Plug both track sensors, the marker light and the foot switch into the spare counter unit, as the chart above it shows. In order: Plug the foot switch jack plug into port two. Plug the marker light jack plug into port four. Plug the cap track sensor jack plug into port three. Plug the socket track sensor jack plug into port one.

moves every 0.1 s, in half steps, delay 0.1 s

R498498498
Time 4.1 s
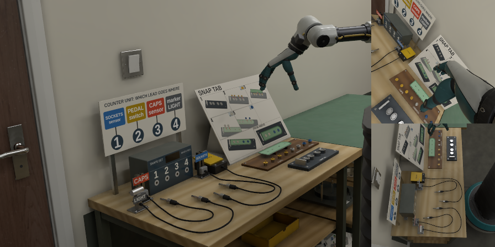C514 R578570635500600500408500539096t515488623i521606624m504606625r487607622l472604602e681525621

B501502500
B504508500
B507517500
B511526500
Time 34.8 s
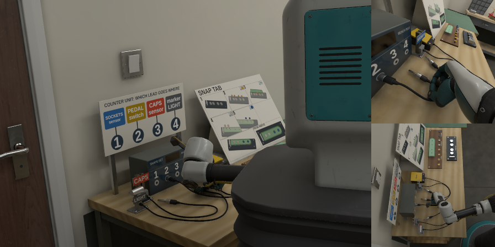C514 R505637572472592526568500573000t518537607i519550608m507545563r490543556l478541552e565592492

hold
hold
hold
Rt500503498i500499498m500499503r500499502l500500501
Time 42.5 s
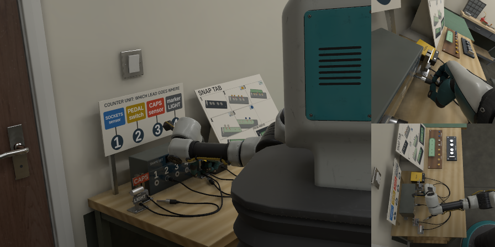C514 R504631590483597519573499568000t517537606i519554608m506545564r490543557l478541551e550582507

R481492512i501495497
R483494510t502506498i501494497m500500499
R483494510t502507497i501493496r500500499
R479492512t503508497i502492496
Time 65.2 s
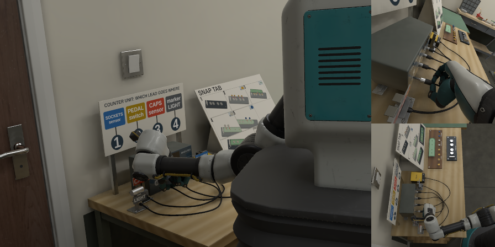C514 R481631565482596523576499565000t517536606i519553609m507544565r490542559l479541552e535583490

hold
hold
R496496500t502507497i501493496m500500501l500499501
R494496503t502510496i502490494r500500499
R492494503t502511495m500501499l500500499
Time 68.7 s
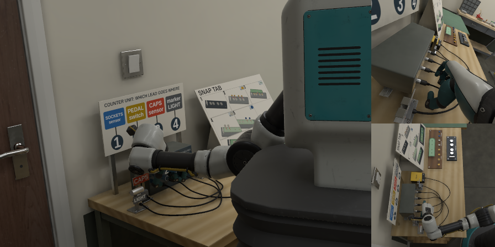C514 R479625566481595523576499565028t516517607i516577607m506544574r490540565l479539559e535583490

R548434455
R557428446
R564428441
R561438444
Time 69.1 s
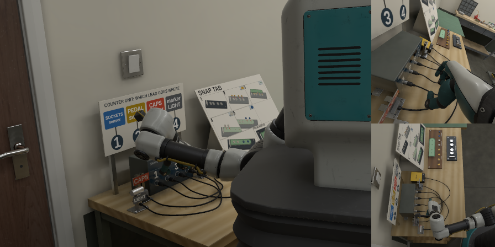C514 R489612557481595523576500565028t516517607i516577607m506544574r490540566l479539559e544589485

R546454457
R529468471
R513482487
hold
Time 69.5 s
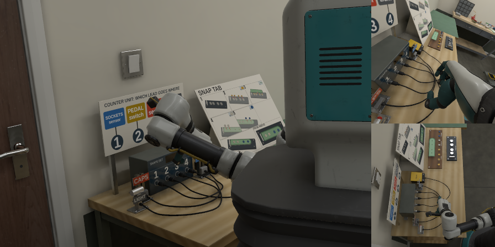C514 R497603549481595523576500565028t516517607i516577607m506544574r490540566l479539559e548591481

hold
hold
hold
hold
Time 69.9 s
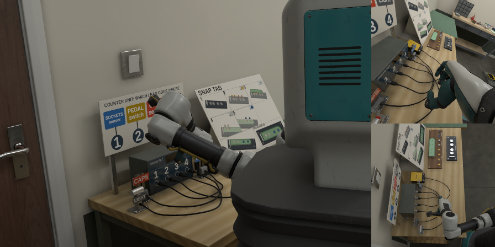C514 R497603549481595523576499565028t516517607i516577607m506544574r490540566l479539559e547591481

hold
hold
hold
hold
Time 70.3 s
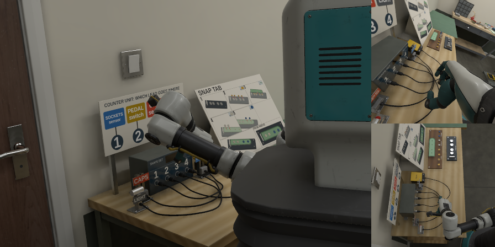C514 R497603549481595523576499565028t516517607i516577607m506544574r490540566l479539559e547591481

hold
hold
hold
hold
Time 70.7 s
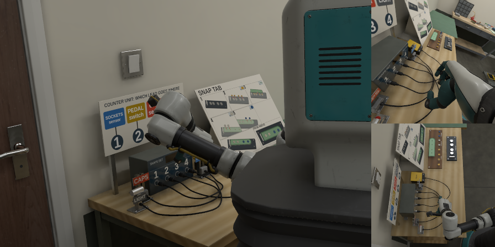C514 R497603549481595523576499565028t516517607i516577607m506544574r490540566l479539559e547591481

done
